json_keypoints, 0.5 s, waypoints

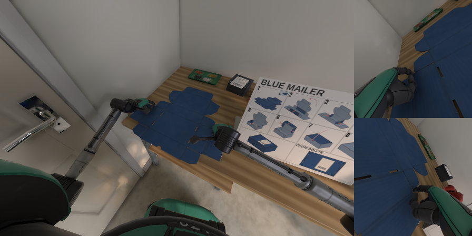R 449 -103 788, 5 -23 -97, 99 10 2, 0, tips 33 78 94, 29 115 120, 6 40 64, -10 37 58, -22 38 55. L 567 300 778, 16 -1 -99, -98 11 -16, 0, tips 33 -78 94, 28 -111 121, 6 -40 64, -10 -37 58, -22 -37 55. Base. Head 12 42. Camera 136 17 1288, 63 15 -76, 21 -98 -3
{"right": {"points": [443.0, -75.1, 904.4, 438.7, -104.3, 787.6, 458.6, -102.3, 788.1], "thumb": [33.0, 78.4, 93.9], "index": [29.3, 114.7, 119.7], "middle": [5.7, 40.0, 64.2], "ring": [-10.1, 37.4, 58.3], "little": [-22.1, 37.7, 54.9]}, "left": {"points": [547.8, 300.9, 896.3, 556.9, 300.9, 776.2, 576.5, 298.8, 779.4], "thumb": [32.5, -78.2, 94.4], "index": [28.4, -111.2, 120.9], "middle": [5.7, -40.5, 63.9], "ring": [-10.2, -37.4, 58.3], "little": [-21.9, -37.2, 54.9]}, "base": [0.0, 0.0, 0.000], "head": [0.210, 0.741]}

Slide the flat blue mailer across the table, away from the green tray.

{"right": {"points": [387.7, -69.2, 903.7, 381.7, -98.7, 787.1, 401.6, -96.2, 787.2], "thumb": [32.6, 78.2, 94.7], "index": [30.2, 102.5, 123.4], "middle": [5.6, 39.6, 64.8], "ring": [-10.2, 37.4, 58.3], "little": [-21.8, 37.8, 54.9]}, "left": {"points": [481.8, 310.1, 897.5, 489.8, 310.1, 777.4, 509.5, 308.4, 780.4], "thumb": [32.2, -78.8, 94.7], "index": [29.3, -106.1, 123.0], "middle": [5.7, -40.5, 63.8], "ring": [-10.3, -37.4, 58.3], "little": [-21.6, -37.3, 54.9]}}
